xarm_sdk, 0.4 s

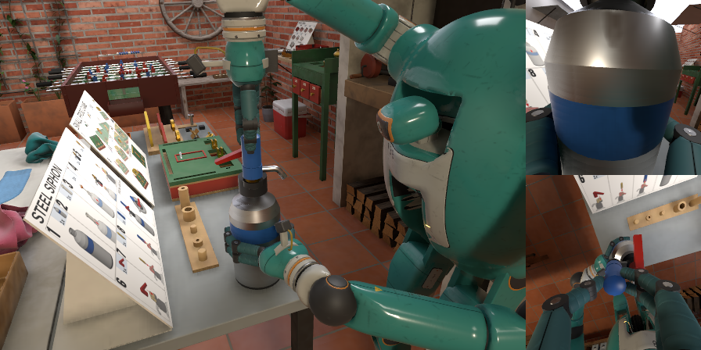R 472 39 310, 1 -1 -100, -19 -98 1, 22, tips 0 -20 145, 12 17 146, -12 20 146. L 465 -28 96, 30 -95 0, -95 -30 0, 73, tips 0 45 145, 12 -45 146, -12 -45 146. Base. Camera 592 561 501, -23 -87 -43, -96 28 -4
right.set_servo_cartesian([472.1, 39.5, 310.4, 179.6, -0.7, -10.7])
right.set_gripper_position(147)
right.move_thumb(0.0, -20.1, 144.8)
right.move_index(11.5, 17.4, 146.1)
right.move_middle(-11.5, 20.4, 146.0)
left.set_servo_cartesian([465.3, -27.8, 96.3, 38.7, -89.8, 68.8])
left.set_gripper_position(492)
left.move_thumb(0.0, 45.4, 144.8)
left.move_index(11.5, -44.7, 146.1)
left.move_middle(-11.5, -44.7, 146.1)
base.move(0.0, 0.0, 0.0)

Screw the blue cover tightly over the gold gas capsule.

right.set_servo_cartesian([472.1, 39.4, 309.3, 179.5, -0.7, -10.6])
right.set_gripper_position(209)
right.move_thumb(0.0, -24.1, 144.8)
right.move_index(11.5, 22.1, 146.0)
right.move_middle(-11.5, 25.2, 145.9)
left.set_servo_cartesian([465.5, -27.5, 97.0, 66.4, -89.8, 41.0])
left.set_gripper_position(394)
left.move_thumb(0.0, 19.0, 141.3)
left.move_index(11.5, -20.1, 142.4)
left.move_middle(-11.5, -20.1, 142.4)
